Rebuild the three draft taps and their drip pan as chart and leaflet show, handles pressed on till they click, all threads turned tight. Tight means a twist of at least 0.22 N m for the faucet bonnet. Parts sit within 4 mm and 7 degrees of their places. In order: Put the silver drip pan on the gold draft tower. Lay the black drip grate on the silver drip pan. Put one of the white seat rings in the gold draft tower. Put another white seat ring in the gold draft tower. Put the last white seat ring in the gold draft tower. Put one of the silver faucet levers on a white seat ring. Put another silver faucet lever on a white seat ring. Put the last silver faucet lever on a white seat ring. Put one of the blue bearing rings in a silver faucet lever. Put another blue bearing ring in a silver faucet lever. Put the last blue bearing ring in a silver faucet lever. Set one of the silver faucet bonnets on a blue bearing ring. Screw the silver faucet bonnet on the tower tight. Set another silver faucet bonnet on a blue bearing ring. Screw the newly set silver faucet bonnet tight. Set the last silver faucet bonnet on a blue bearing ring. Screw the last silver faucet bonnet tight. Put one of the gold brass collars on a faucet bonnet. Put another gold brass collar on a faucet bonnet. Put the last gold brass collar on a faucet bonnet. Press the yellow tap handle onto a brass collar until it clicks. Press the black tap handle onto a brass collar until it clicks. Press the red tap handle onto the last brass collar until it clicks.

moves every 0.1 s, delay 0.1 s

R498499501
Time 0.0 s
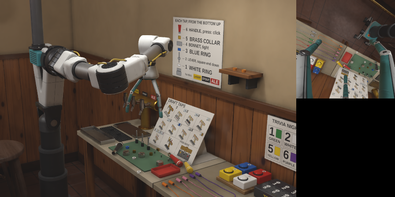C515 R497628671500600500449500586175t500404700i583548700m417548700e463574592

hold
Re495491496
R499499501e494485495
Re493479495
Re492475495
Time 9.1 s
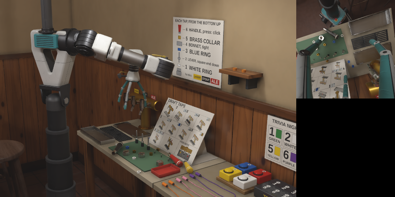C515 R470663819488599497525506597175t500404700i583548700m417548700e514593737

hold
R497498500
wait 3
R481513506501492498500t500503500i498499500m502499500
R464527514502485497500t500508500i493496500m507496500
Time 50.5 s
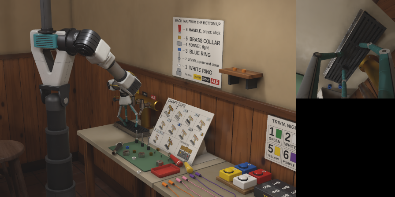C515 R464713877508600505583490554080t500488696i556525699m441527699e472625784

R499502498499501501500
R500502498
R500502499
R501502499500499500500
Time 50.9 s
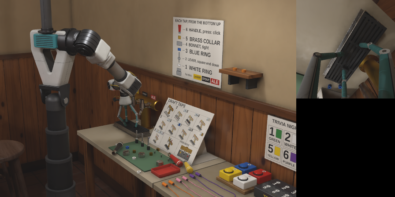C515 R464713877508600505583491554080t500488696i557526699m441527699e472625784

R500502500
hold
R499502499
R499502499499501501500
hold
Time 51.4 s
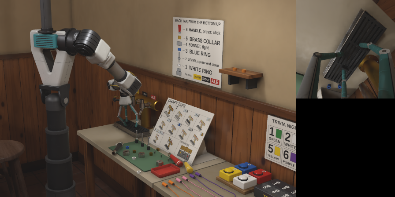C515 R464713877508599506583490555080t500488696i557525699m441526699e472625784

hold
hold
R500502499500499501500
R501503500
R500503501
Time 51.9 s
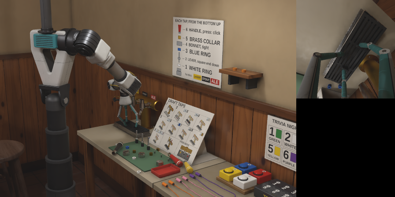C515 R464713877508600505583490555080t500488696i557525699m441527699e472625784

R499502502499501500500
R497502501499502501500
R497502500
R497502497500499501500
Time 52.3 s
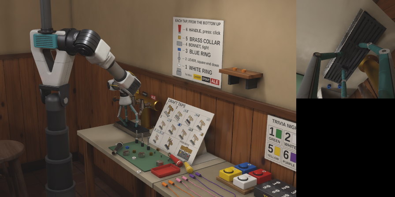C515 R464713877509600505583490555079t500488696i556525699m440526699e471625784

R498502496500498501500
R499502496
R500502497499501501500
R501502498
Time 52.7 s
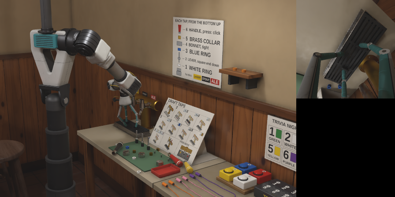C515 R464713877508600506583490555080t500488696i556526699m440527699e472625784

R502502499
R502502500500499501500
R501502500500498501500
R500502500500499501500
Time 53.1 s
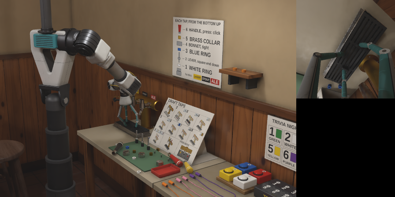C515 R464713877508600505583490555080t500488696i557525699m441527700e472625784

R499502499499501501500e501497502
R498502499
hold
hold
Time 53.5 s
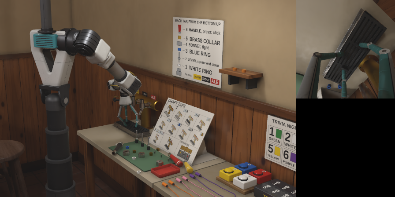C515 R464713877508600505583490555079t500488696i557525699m441526699e472625784

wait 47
R498501499500501501500
R498500499
R498501499500502501500
R497502499
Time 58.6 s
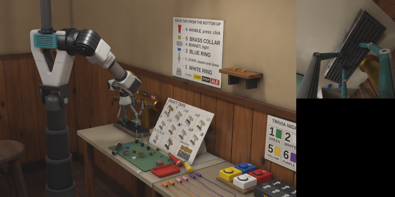C515 R464713877508600505584490554080t500488696i557525699m441527700e472625784

hold
hold
R498502499
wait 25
R498500499
R497498498
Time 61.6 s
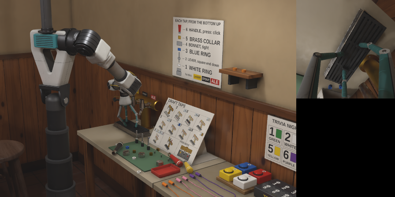C515 R464713877508600505584490553080t500488696i557525699m441528700e472625784

R496498498499501500500
R496500498
R497501499
R499502499500500500500
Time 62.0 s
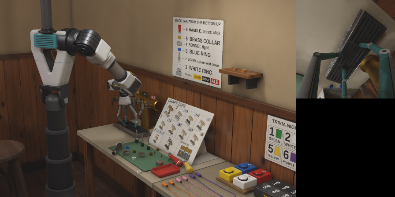C515 R463714877508600504585491553080t500488696i557526699m441528700e472625784

hold
hold
hold
hold
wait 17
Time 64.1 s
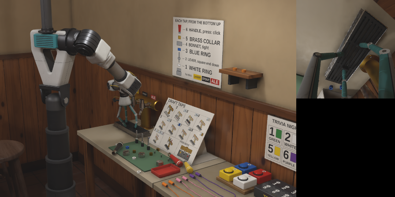C515 R463714877508600505585491553080t500488696i557526699m441528700e472625784

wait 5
R497499498
R495498497t500502499i479494500m521494500
R495498497t500488503i486498501m515497501
R495498497t500460506i497504501m504503501
Rt500442504i505509500m496507500
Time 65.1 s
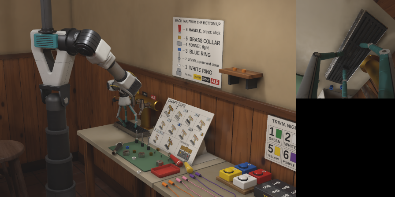C515 R463714876508600505585491553086t500482697i557528700m441530700e472625783

R495496497t500453500i506508499m495506499
R489489493i507507499m495505499
R481482487500499500500i504502499m497502499
R473479478500496501500t500499500i501500500m499501500
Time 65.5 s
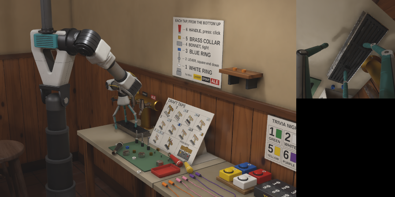C515 R460712875508600505585491553134t500427699i564538699m436537699e472626783

R470480471499492501500
R477486469498487502500m501499500e515501482
R487492471497482502500e518497484
R495497473496480503500
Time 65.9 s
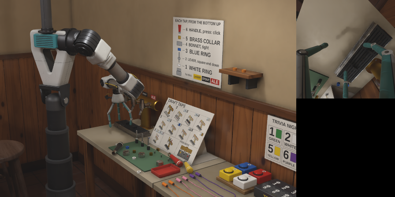C515 R452706866506600505578492562135t500426700i564537699m436537699e476628776

R498499474496479503500
R499499475496479504500
R500499476497480503500
R499499483498486502500
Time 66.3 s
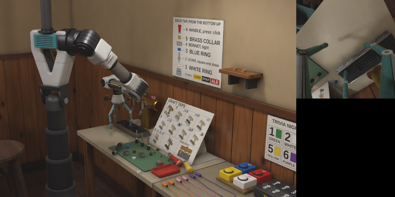C515 R451706856501600501561498579134t500426700i564537699m437536699e482626771

R499499491499492501500
hold
hold
hold
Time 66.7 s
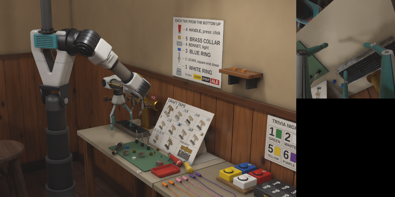C515 R451706853500600500553500585134t500426700i564537699m437536699e484625768

hold
Rt500497501i502501501m497502501
Rt500489501i509505501m490506501
Rt500482501i515509501m484509501
Rt500482499i516509499m484509499
Ri510506499m490506499
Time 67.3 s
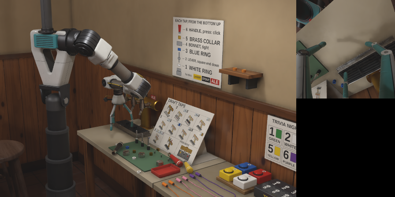C515 R451706853500600500553500585157t500415701i573542700m426542700e484625768

hold
hold
Rt500499500
R498499495t500503500i497498500m503498500
R498503477t500509500i492495500m508495500
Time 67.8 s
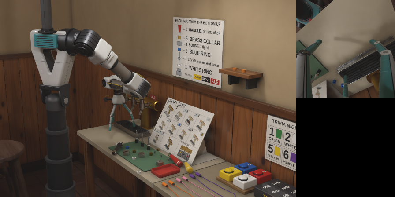C515 R451706853500600500553500585175t500404699i584548699m416548699e484625768

R499507455t500512500i489494500m511494500
R499510439t500512500i490494500m511494500e520501450
R499511433t500512500i490494500m511494500e521499446
R499511432t500512500i490494500m510494500e519496445
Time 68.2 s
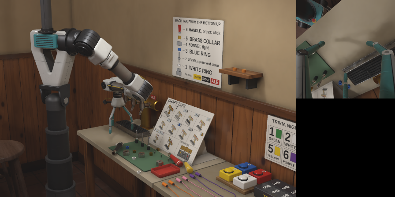C515 R451708841500600501553499585154t500417700i572542700m428542699e488626758

R499512432t500511500i490494500m510494500e517495445
R498512432t500512500i490494500m511494500e515492445
R498511436t500512500i489494500m511494500
R498507455t500511500i489494500m511494500
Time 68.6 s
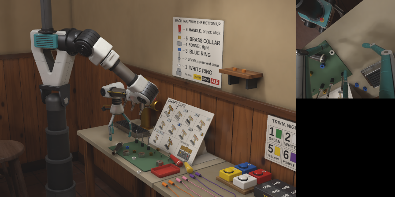C515 R451713818500600501553499585124t500432700i560534699m441534699e494625739

R498503476t500512500i489494500m511494500
Rt500512500i489494500m511494500
Rt500512500i490494500m510494500
R499499500t500512495i490494496m510494495
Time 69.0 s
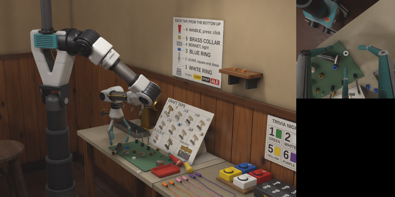C515 R451715807500600501553499585092t500448700i546527699m455527699e496623730

Rt500512484i490494486m510494485
Rt500512475i490494478m510494477
Rt500512474i490494473m510494474
Rt500511484i491495482m509495483
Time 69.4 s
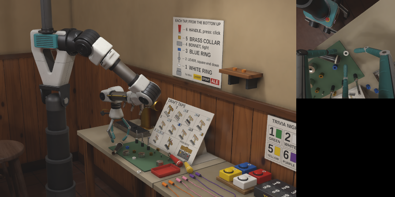C515 R451715807500600500553500585058t500464684i531518686m470518685e496623730

Rt500509493i492495491m508495492
Rt500504497i496498496m504497496
Rt500502499i498499499m502499499
Rt500504498i495497498m505497498
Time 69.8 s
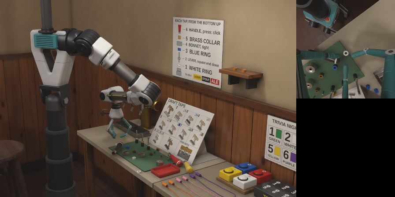C515 R451715807500600500553500585034t500477667i521512668m480512668e496623730

Rt500510496i489494495m511494495
Rt500501500i498499500m502499500
Rt500497502i503502502m496502502
Rm493504504
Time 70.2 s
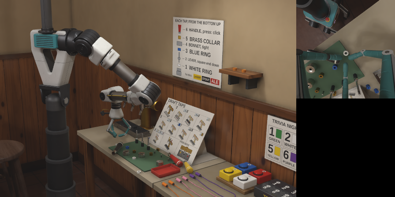C515 R451715807500600500553500585017t500484664i513508664m488507664e496623730

hold
Rt500499501
hold
R499508500
R499524500
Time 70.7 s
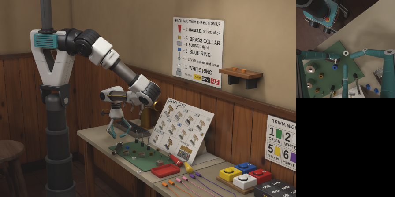C515 R451715807500600500553500585031t500478668i519511667m481511667e496623730

R499532500
R499529500
R499521500500500500500
R499517500
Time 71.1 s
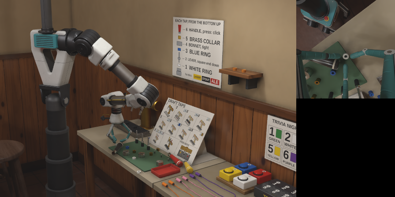C515 R451724807500600500553500585031t500477668i519511667m481511667e493626730

R499513500
hold
hold
hold
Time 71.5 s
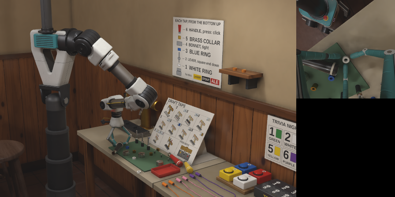C515 R451728807500600500553500585031t500478667i519511667m481511667e492628731

R499498500
R499495500t500501501i498499500m502499500
Rt500504501i496498500m504498500
R499496500t500505500m504497500
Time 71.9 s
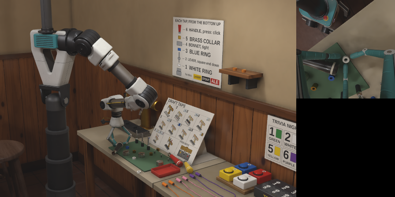C515 R451728807500600500553500585029t500478667i518511667m482511667e492628731

R499497500t500505500i496498500m504497500
Rt500505500i496497500m504497500
Rt500505500m504498500
Rt500505500i496498500m504498500
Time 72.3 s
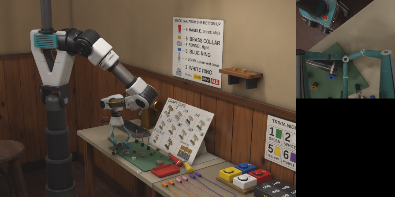C515 R451727807500600500553500585017t500485668i513508667m487507667e492627731

Rt500501499i499499499m501500499
Rt500502498i497498498m503498498
hold
Rt500503499i496498499m504498499
hold
Ri496499499
hold
Ri497499498
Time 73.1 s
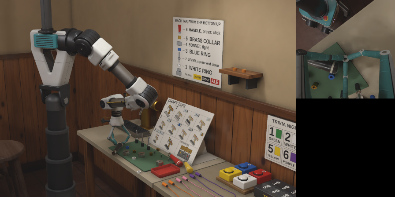C515 R451727807500600500553500585013t500488666i512507667m488507668e492627731

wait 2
R499494500
R499486501
R500471511500498501500e510489507
R501459524500496502500i498499499m502499498e512486516
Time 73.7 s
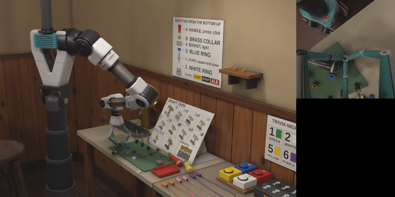C515 R451725807500600500553500585013t500488667i512507667m488507668e493627731

R503453538500493503500e512485527
R503453547500491504500m502499499
R503454552501490504500
R503455554501490504500
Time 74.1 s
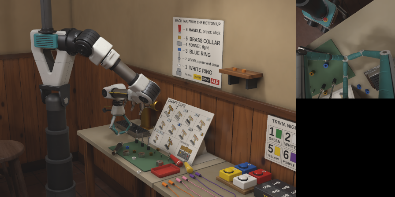C515 R452711818497600500547501588013t500488667i512507667m488507667e496623739

R503455555500490504500
R504455555500490504500
R504455555500489505500
R504455554501490505500
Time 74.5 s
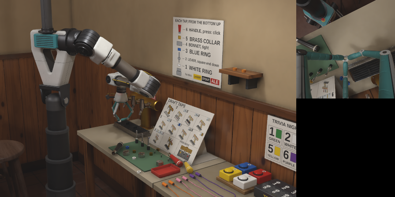C515 R453696837492600500536503593013t500488667i512507667m488507667e496619754

R503455554501490504500
R503455555501490504500
R503455555501490504500
R503455556501490504500
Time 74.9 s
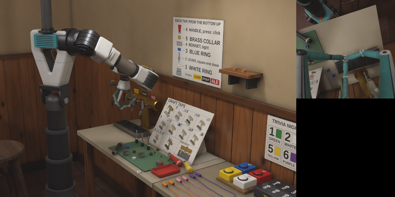C515 R455681856486599499524504597013t500488667i512507667m488507667e494612770

R503458557501489504500e484470551
R504462559501489504500e479468553
R504471562501489504500e471467556
R504479564501490504500t500502498i499498499
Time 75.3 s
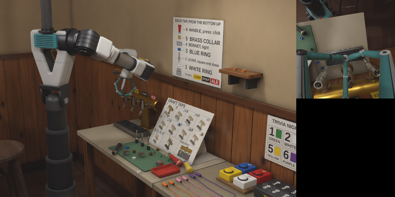C515 R456667876481598498511504599013t500488667i512507667m488507667e489603788

R503487556501492503500
R502493546502493502500
R502497538502494502500i498498499m502498499
R502499532502495501500
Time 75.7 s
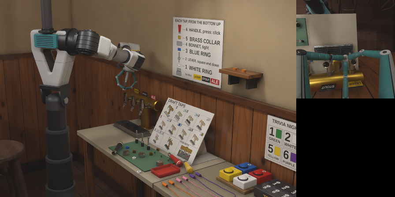C515 R457662896476597496500504600013t500488666i512506667m488507667e475592806

R501499521
hold
hold
R500498499
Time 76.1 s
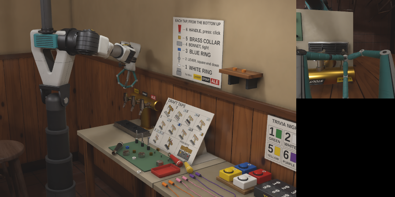C515 R458662905475597496495503600013t500488666i512506667m488507667e463586815

hold
R498499499500500500500
hold
hold
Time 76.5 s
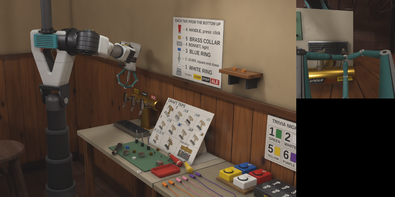C515 R458662905475597496496503600013t500488666i512506667m488507667e463585816

hold
R499499499505500497500
R499500499510500494500
R500501498515500492500
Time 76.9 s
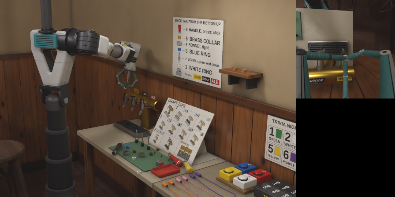C515 R458662905476597497495502600013t500488666i512506667m488507667e464586815

R499503497516500492500m501499499
R498510498512500494500
R497518498
R498521500
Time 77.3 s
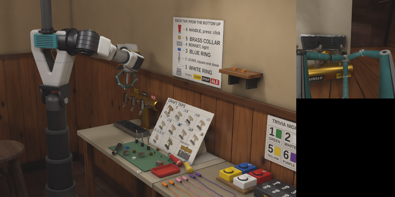C515 R459663906485598514495486599013t500488666i512506667m488506667e477595804

R498519500
R498512499
hold
hold
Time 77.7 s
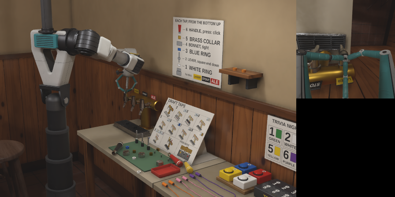C515 R459670906486598515495484599013t500488666i512506667m488506667e476599803

hold
hold
hold
R499499500
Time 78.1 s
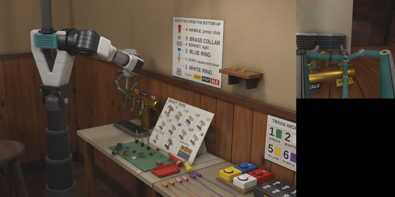C515 R459671906486598515495484599013t500488666i512506667m488506667e476599802

hold
R499498501
hold
hold
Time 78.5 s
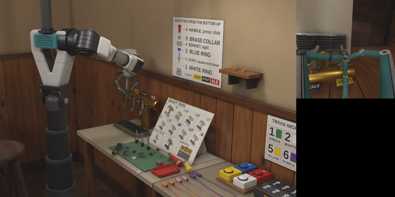C515 R459670906486598515495484599013t500488666i512506667m488506667e476599803

R499499500i497499499m502498500
hold
hold
hold
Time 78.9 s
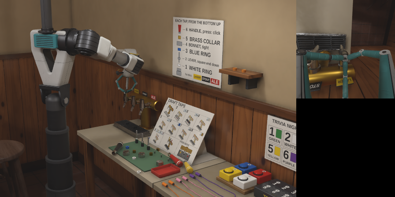C515 R459670906486598515495484599013t500487666i512505667m488506668e476599803

R499499500
hold
hold
hold
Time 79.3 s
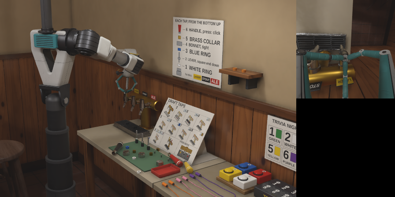C515 R459670906486598515495484599013t500487666i512506667m488506668e476599803

R499501500
R499502500
R499503500e499497502
hold
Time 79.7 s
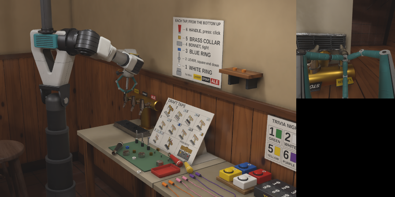C515 R459671906486598515495484599013t500487666i512505666m488505668e475599803

hold
hold
hold
Rt500502499i499500500m501500499
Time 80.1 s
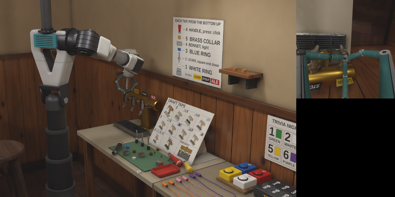C515 R459671906486598515495484599013t500487666i512506666m488505667e476598803

Rt500500501i500499500m500500501
Rt500499500i501500500m499501500
Rt500498500i502501500m498501500
Rt500497500i502502500m497501500
